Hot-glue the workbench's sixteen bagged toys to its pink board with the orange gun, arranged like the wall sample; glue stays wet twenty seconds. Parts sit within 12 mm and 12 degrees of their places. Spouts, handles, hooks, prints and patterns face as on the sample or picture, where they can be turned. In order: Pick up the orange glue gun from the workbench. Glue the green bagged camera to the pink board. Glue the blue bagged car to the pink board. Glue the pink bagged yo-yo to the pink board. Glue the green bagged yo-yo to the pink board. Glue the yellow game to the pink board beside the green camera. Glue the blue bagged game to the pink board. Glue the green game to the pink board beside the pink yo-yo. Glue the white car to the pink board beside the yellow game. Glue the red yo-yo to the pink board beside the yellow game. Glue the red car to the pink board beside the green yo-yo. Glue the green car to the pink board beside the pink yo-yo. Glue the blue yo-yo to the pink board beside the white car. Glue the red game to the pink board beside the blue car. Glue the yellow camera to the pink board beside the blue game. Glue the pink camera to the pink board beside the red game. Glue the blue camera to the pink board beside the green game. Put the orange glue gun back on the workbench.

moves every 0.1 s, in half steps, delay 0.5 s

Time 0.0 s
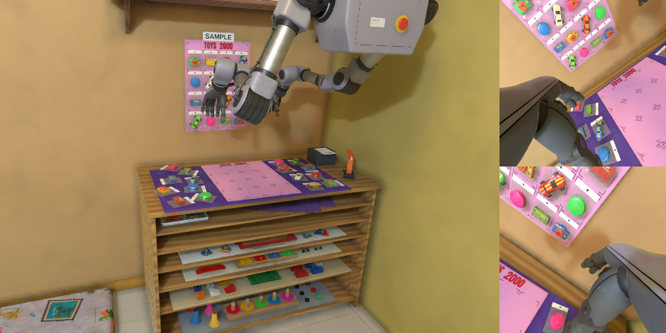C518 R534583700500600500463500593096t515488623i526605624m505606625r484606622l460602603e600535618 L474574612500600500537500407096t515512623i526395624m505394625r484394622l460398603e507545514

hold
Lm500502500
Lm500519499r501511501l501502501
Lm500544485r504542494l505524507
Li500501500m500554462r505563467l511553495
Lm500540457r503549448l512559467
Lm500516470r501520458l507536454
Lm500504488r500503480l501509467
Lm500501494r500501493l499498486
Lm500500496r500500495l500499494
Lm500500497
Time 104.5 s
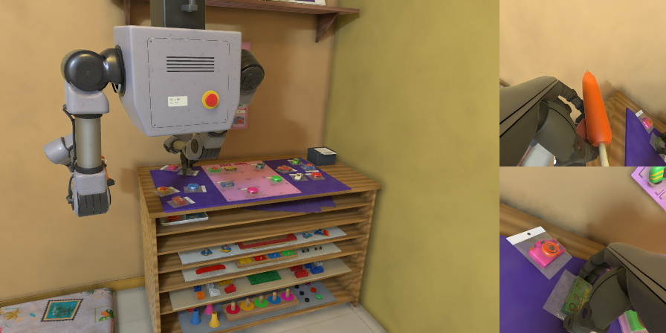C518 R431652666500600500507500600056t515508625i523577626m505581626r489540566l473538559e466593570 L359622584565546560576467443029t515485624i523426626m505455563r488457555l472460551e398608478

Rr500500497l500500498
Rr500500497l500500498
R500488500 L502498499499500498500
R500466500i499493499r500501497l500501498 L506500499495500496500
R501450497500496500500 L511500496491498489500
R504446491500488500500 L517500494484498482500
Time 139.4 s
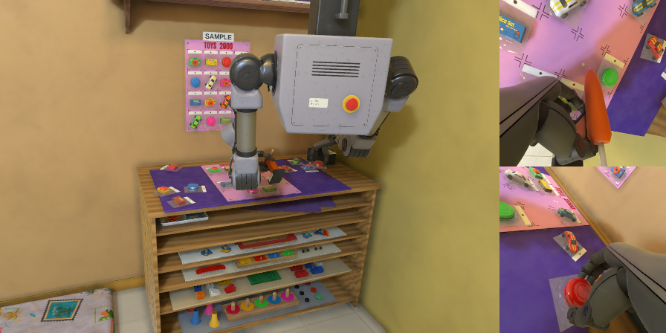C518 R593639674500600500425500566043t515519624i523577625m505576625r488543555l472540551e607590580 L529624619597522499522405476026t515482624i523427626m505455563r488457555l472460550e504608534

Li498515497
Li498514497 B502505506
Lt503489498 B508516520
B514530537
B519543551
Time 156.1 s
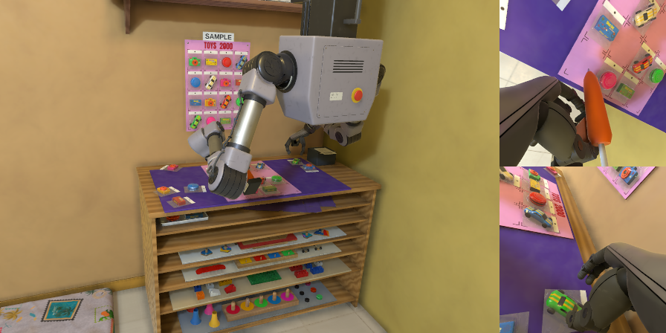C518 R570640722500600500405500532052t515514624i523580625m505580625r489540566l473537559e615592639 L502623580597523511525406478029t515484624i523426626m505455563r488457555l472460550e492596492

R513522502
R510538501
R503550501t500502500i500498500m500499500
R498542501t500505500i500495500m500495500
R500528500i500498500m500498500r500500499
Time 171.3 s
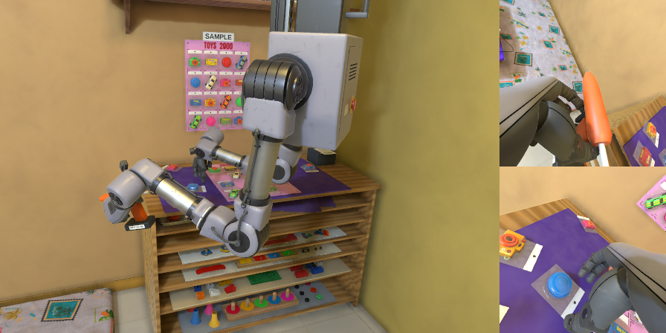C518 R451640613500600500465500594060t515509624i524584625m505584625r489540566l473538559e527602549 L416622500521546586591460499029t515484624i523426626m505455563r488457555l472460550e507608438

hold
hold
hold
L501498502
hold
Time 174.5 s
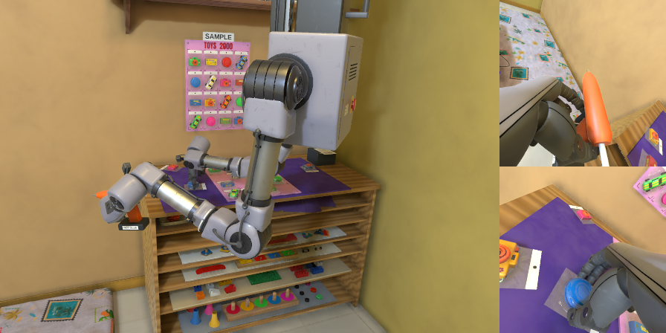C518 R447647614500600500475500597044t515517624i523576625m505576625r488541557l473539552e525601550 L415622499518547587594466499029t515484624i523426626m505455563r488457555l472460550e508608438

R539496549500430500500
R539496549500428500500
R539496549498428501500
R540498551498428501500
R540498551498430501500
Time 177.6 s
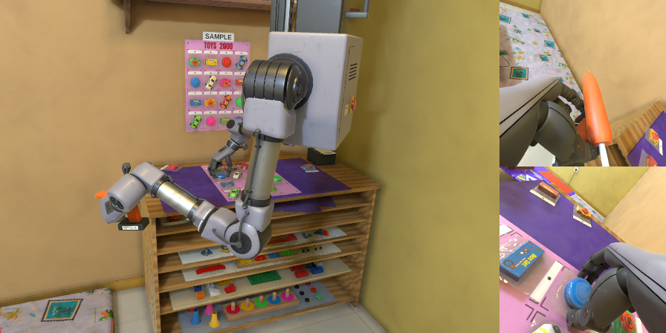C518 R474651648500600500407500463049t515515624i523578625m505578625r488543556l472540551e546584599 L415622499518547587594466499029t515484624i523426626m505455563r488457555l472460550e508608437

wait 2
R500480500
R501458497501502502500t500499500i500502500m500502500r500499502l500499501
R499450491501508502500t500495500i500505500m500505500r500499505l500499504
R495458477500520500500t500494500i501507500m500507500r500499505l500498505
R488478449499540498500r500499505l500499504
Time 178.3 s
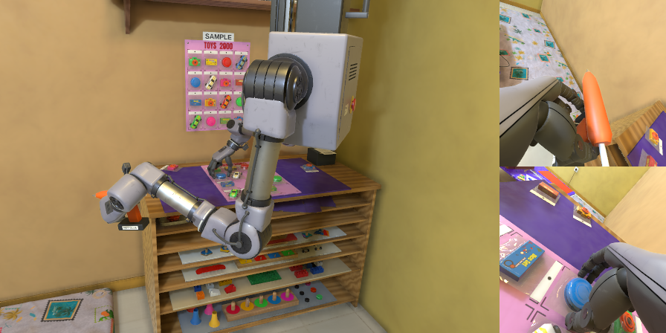C518 R475651648500600500407500463055t515511624i524582625m505581625r488543557l472540552e546584599 L415622499518547587594466499029t515484624i523426626m505455563r488457555l472460550e508608437

R483494421500560500500r500499504l500499503
R481502406498570501500r500499503l500500502
R480502405499574503500
R475500405501576502500r500500501l500500501
R475500405501576502500
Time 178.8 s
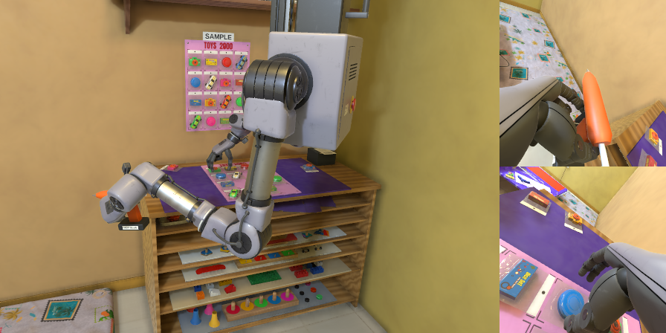C518 R473640643501600501402501479067t514506624i524588625m505588625r489541562l473538557e558587598 L415622500518547587594466499029t515484624i523426626m505455563r488457555l472460550e508608437

R478502406500576500500
R480502412500570500500
R483502429500556500500
R487502452499536498500
R494500478499518498500
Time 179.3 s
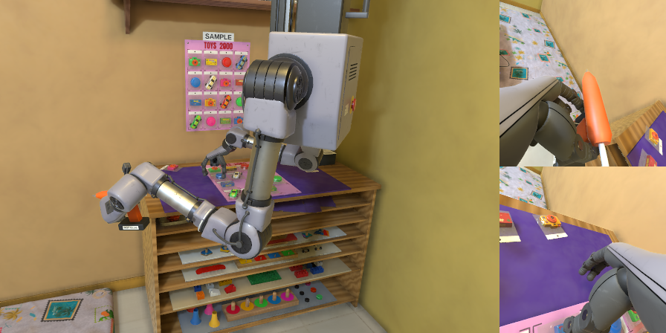C518 R468640617499600501411499545069t514505624i524589625m505589625r489540566l473538559e560604568 L415622499518547587594466499029t515484624i523426626m505455563r488457555l472460550e508608438

hold
hold
hold
hold
hold
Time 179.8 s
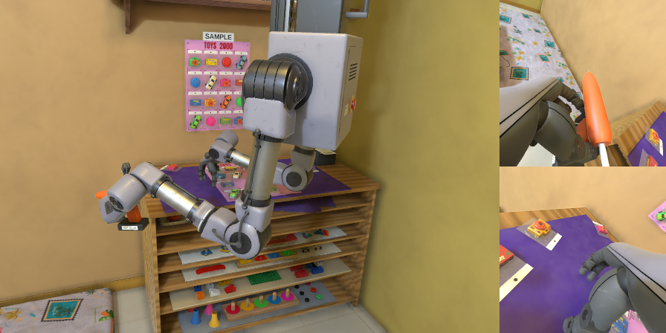C518 R464640601499600500439499579069t514505624i524589625m505589625r489540566l473538559e548608540 L415622499518547586594466499029t515484624i523426626m505455563r488457555l472460550e508608438

B502503500
B507514500
B513528500
B519540500
B523548501
B524549501
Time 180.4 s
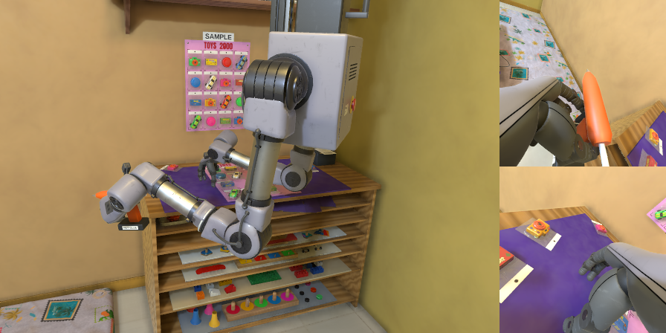C518 R464640602499600500439499579069t514505624i524589625m505589625r489540566l473538559e547608540 L415622499518547587594466499029t515484624i523426626m505455563r488457555l472460550e507608437

B522545500
B517535500
B511522500
hold
hold
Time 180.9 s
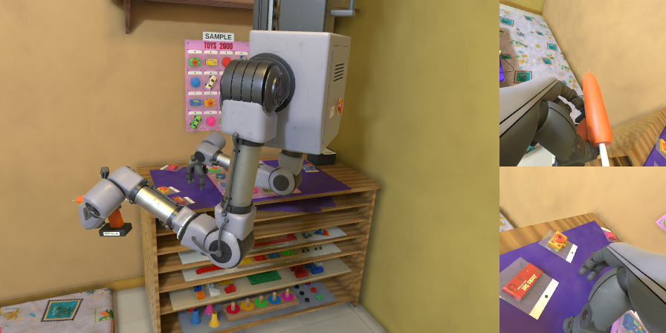C518 R449640588499600500439499579069t514505624i524589625m505589625r489540566l473538559e530608525 L399622485518547587594466499029t515484624i523426626m505455563r488457555l472460550e490608422

hold
hold
hold
hold
hold
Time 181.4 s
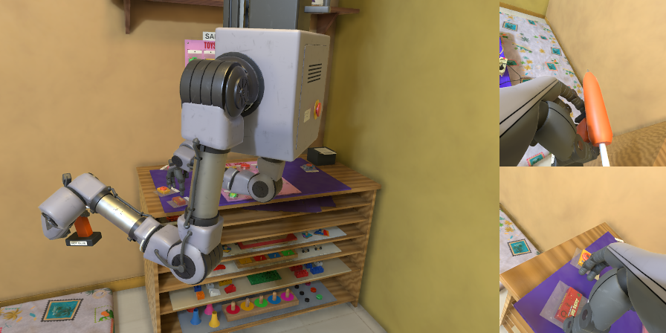C518 R437640577499600500439499579069t514505624i524589625m505589625r489540566l473538559e521608517 L388622475518547587594466499029t515484624i523426626m505455563r488457555l472460550e482608414

hold
hold
R500510500
R500522500
R500538500499500498500
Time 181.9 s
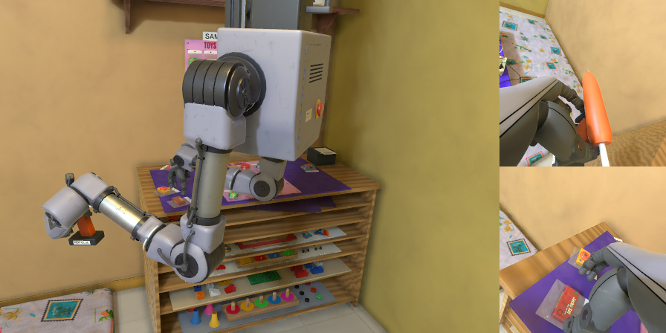C518 R438640578499600500439499579069t514505624i524589625m505589625r489540566l473538559e522608517 L389622476518547587594466499029t515484624i523426626m505455563r488457555l472460550e482608414

R500548500t501503500i500498500m500498500
R500542500t501501500i500499500m500499500
R500530500t501506500i500497500m500497500
R500514500t500502500m500499500
Ri500499500
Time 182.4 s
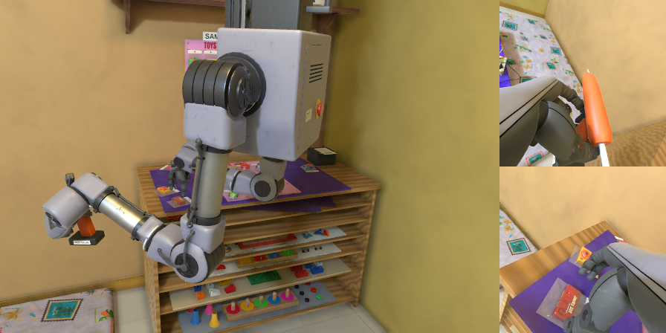C518 R438644578500600500439499579069t514505624i524589625m505589625r489540566l473538559e522608517 L389622476518547587594466499029t515484624i523426626m505455563r488457555l472460550e482608414

Rt500505500i500497500m500497500l500500499
Rt500501500i500498500m500499500l500500501
Rt500504500i500495500m500496500l500500501
Rt500505500i500495500m500495500
Ri500495500
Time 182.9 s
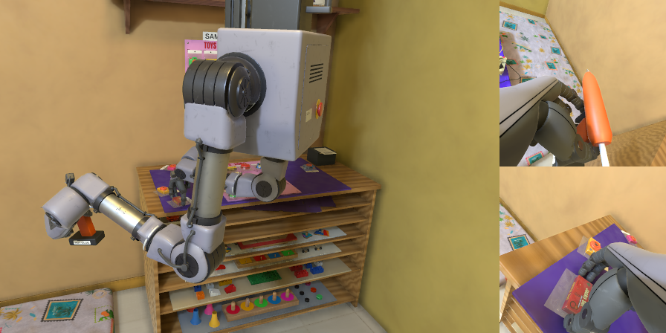C518 R438652578500600500439500579062t515509624i524586625m505586625r489540566l473538559e523608517 L389622476518547587594466499029t515484624i523426626m505455563r488457555l472460550e482608414

Rt499500500i500499500m500500501l500500499
Rt500505500i500498500m500498500
Rt501510499i500496500m500496499r500500497l500500497
Rt501512499i500495500m500494499
Rr500500497l500500497
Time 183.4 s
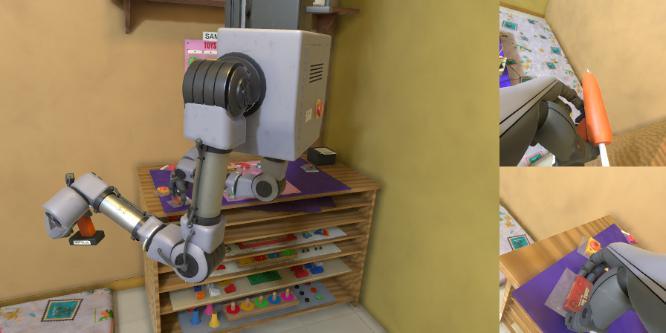C518 R438652578500600500439500579054t515513624i524581625m505583625r489540566l473538560e523608517 L388622476518547587594466499029t515484624i523426626m505455563r488457555l472460550e482608414

Rt501512499i500494500m500493499r500500497
Rl500500498
Rr500500497l500500498
hold
R500498500r500501497l500501498
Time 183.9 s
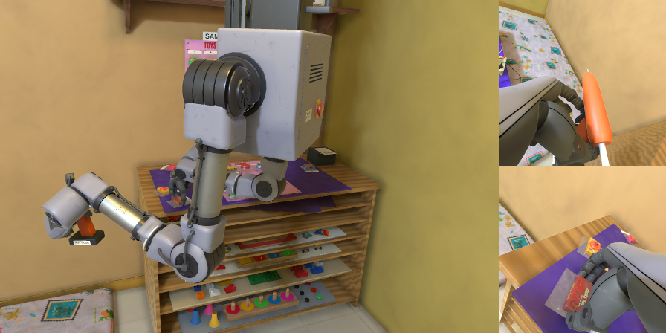C518 R438652578500600500439500579053t515514624i524581625m505583626r489540563l473538557e523608517 L389622476518547587594466499029t515484624i523426626m505455563r488457555l472460550e482608414

R500480500 L496500509500500496500
R498460501 L494500520500498488500
R493446500500494500500t501512499i499493499r500501498l500501498 L488498538499498479500
R491448496500484500500 L484498551498498473500
R485466490500464500500 L483500557497498472500
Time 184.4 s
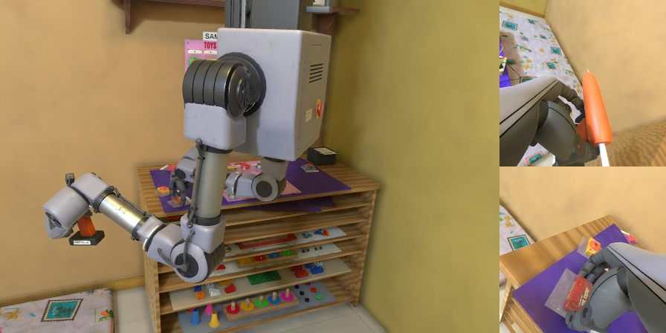C518 R438652578500600500439500579053t515514624i524580626m505583626r488541558l473538554e523608517 L389622476518547587594466499029t515484624i523426626m505455563r488457555l472460550e482608414

R477486486500446500500 L484500559496498470500
R471496480500434500500 L484500559498498469500
R469498479500430500500 L483500557498496469500
R468498477498428501500 L483502557496496470500
R468498477498424501500 L484500559496498470500
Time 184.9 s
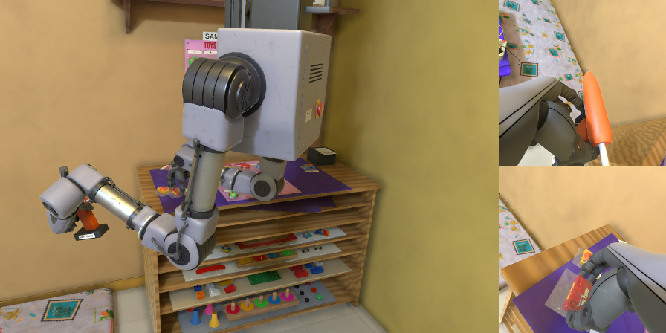C518 R437640577500600500428500570052t515514624i524581626m505581625r488542556l472539551e522608518 L386622486525543586586448501029t515484624i523426626m505455563r488457555l472460550e474606427

R469498479498424501500 L484500559498498469500
R469498479498426501500 L483500557498496469500
R468498477498428501500 L482502555498496469500
R468498477500428500500 L483502557498498469500
R468498477500428500500 L483500557496498470500
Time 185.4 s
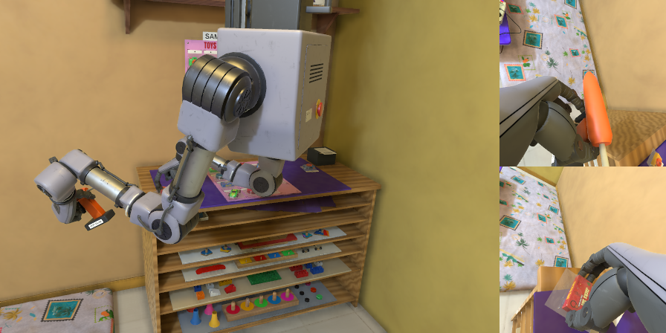C518 R429640571500600501401500511052t515514624i524581626m505581625r488542556l472539551e520607529 L382623502535537586567426505029t515484624i523426626m505455563r488457555l472460550e461599441

R469496479497430499500 L485500553497498472500
R476496484497446499500 L487500541498498478500
R485498490500464500500 L492500526498498485500
R494502494500482500500 L497500511
hold
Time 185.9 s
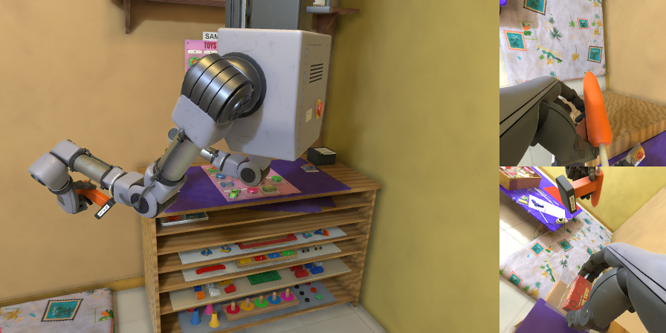C518 R420639565500600501416500446052t515514624i524581626m505581625r488542556l472539551e507602539 L378623518542527586542410508029t515484624i523426626m505455563r488457555l472460550e447587451

hold
hold
B500499499
B499495494
B496487484
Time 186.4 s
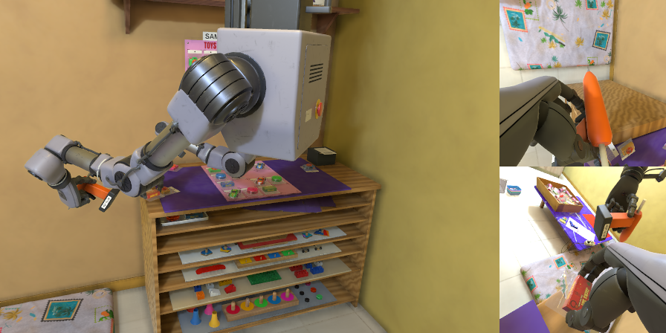C518 R416639562500600500435500424052t515514624i524581626m505581625r488542556l472539551e498597542 L376623524544523587531405510029t515484624i523426626m505455563r488457555l472460550e440579454

Rt502512498m500496499r500501500l500501500 B493477472
L505500509 B490468461
B487460451
B484452442
B482447435
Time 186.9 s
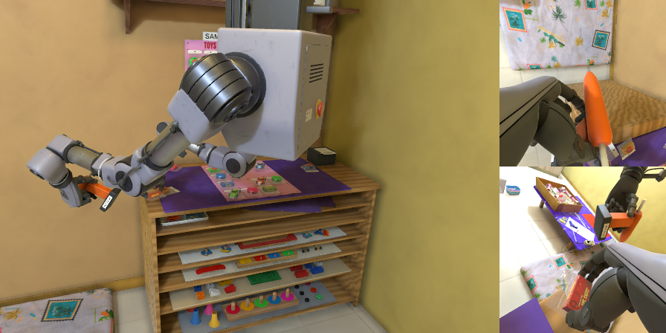C518 R419639566500600500433500425052t515514624i524581625m505581625r488542556l472539551e501597544 L378623529546524586532406509029t515484624i523426626m505455563r488457555l472460550e441580458

B480443429
B479440425
B478438422
B478438422
B478439424
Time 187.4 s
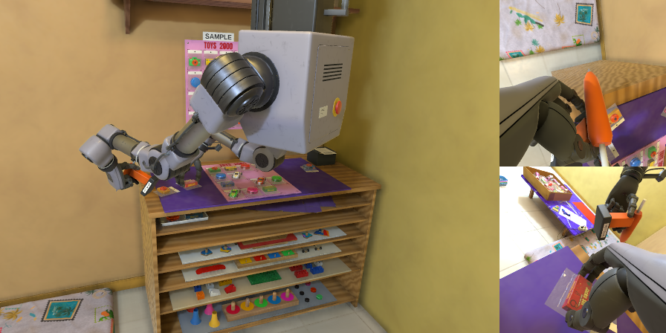C518 R458639602500600500420500440052t516514624i524581625m505581625r488543556l472540551e534597564 L411623573562524575533406503029t515484624i523426626m505455563r488457555l472460550e458579491

B479440426
B481445431
B483450437
B485455445
R499500498 B488464456
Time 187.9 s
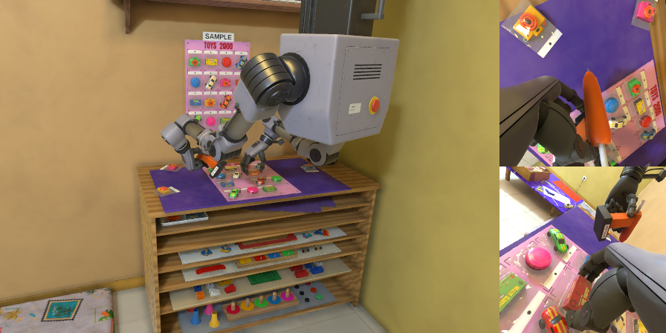C518 R527639639500600500406500465052t516514624i524581625m505581625r488543556l472540551e588597581 L473623625581524554532406493029t515484624i523426626m505455563r488457555l472460550e495579532

B491472465
B494481476
B497490488
hold
hold
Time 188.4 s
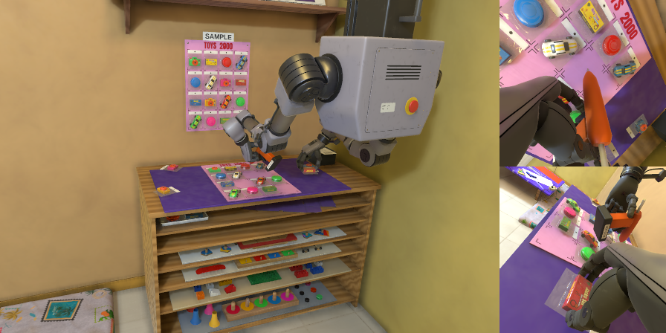C518 R586639652500600500401500487052t516514624i524581625m505581625r488543556l472540551e632598582 L531623651591523535530405486029t515484624i523426626m505455563r488457555l472460550e530579556

hold
L503500501499500498500
hold
hold
hold
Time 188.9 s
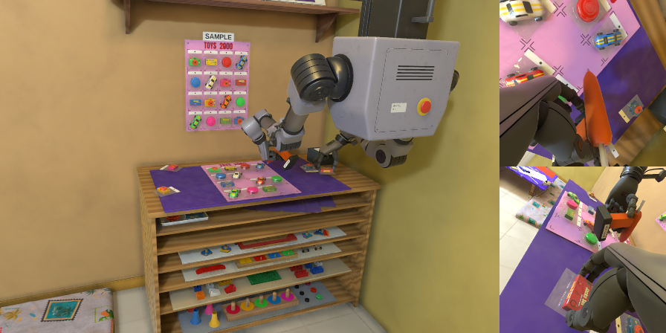C518 R597639653500600500400500491052t516514624i524581625m505581625r488543556l472540551e641598581 L542623654592524531529406485029t515484624i523426626m505455563r488457555l472460550e538579559

L508502498
L516506495
L516518495500500500500
L510526497
L502526499
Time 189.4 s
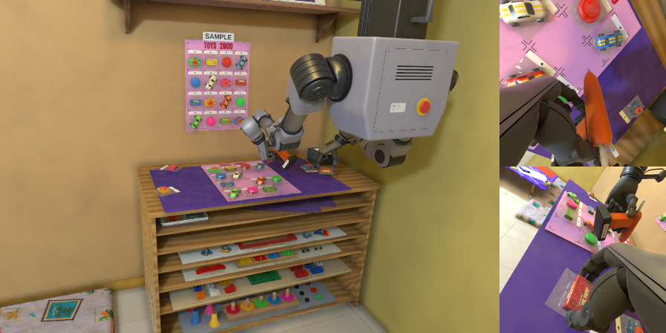C518 R597639653500600500400500491052t516514624i524581625m505581625r488543556l472540551e641597581 L542623654592523531529405485029t515484624i523426626m505455563r488457555l472460550e538579560

L500520500
Rt500512499m500496500 L498508501
hold
hold
hold
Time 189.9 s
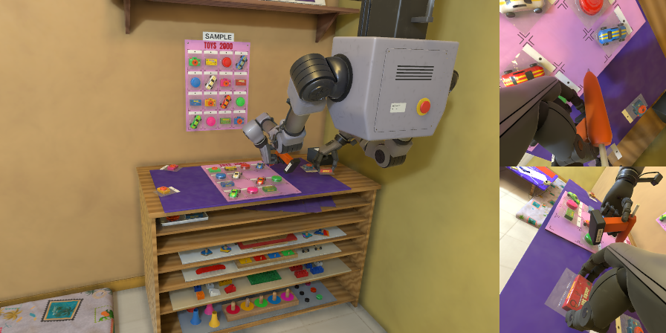C518 R597639653500600500400500491052t516514624i524581625m505581625r488543556l472540551e641597581 L545628653592523531529405485029t515484624i523426626m505455563r488457555l472460550e540581559

Lt504484498i498518496m500501501r500500501l500500501
Lt505473494i498528491
Lt506464490i497536486
Li497536485
hold
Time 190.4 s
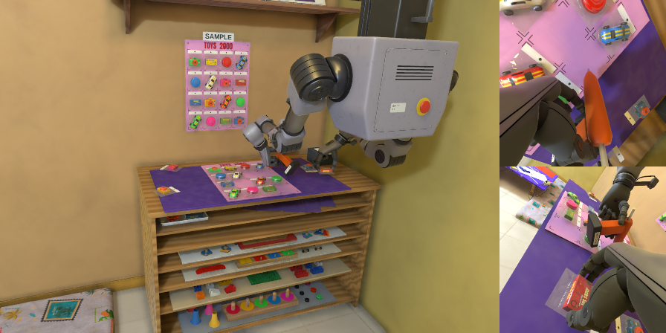C518 R597639653500600500400500491052t515515624i524581625m505581626r488543556l472540551e641597581 L545630653592523531529405485029t515484624i523426626m505455563r488457555l472460550e539580559

Lt506468490m500499499
L500498500t506471492i498531488r500500499l500500499
L500488500t506477494i498526491
L500478500t506481496i498522493
L501470502t505484497i498519495
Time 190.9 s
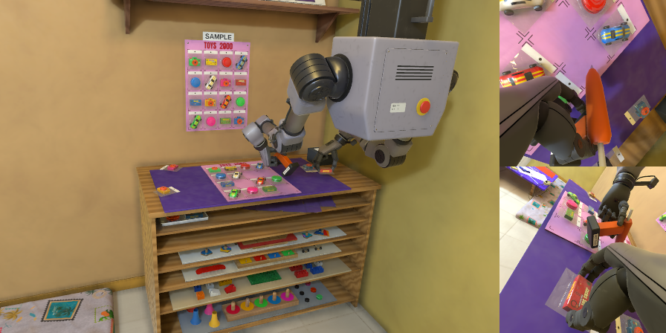C518 R597639653500600500400500491052t515515624i524581625m505581626r488543556l472540551e641597581 L545630653592523531529405485022t514480624i523429625m505456564r488457556l472460551e539580559

L500470500t504485497i498517495
Rt502512499 L498482501t504486498i498517496
L500494500t504487498i498516496
Lt504487498i498516496
Li498515496
